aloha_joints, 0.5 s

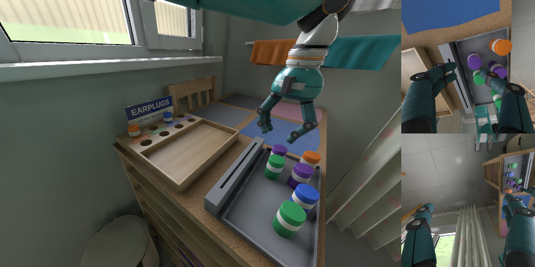R joints 118 74 -70 88 -64 114 137, 429 -270 465, 0 0 -100, 0 100 0, 126, tips 0 -75 146, 12 74 147, -12 74 147. L joints 89 46 -82 84 -89 78 -44, 513 134 106, -1 0 -100, -18 -98 0, 43, tips 0 30 146, 12 -29 146, -12 -29 146. Torso joints 480. Base. Head 46 31. Camera 171 64 277, 59 61 -52, 72 -70 0
[1.548, 0.802, -1.433, 1.473, -1.556, 1.366, -0.761, 0.34, 0.000, 0.030, 0.146, 0.012, -0.029, 0.146, -0.012, -0.029, 0.146, 2.058, 1.290, -1.227, 1.540, -1.119, 1.990, 2.390, 1.00, 0.000, -0.075, 0.146, 0.012, 0.074, 0.147, -0.012, 0.074, 0.147, 0.480, 0.000, 0.000, 0.000, 0.799, 0.550]

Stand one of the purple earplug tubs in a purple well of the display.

[1.534, 0.740, -1.443, 1.424, -1.581, 1.342, -0.734, 0.34, 0.000, 0.031, 0.146, 0.012, -0.029, 0.146, -0.012, -0.030, 0.146, 2.057, 1.290, -1.227, 1.541, -1.119, 1.990, 2.390, 1.00, 0.000, -0.075, 0.146, 0.012, 0.074, 0.147, -0.012, 0.074, 0.147, 0.480, 0.000, 0.000, 0.000, 0.799, 0.550]
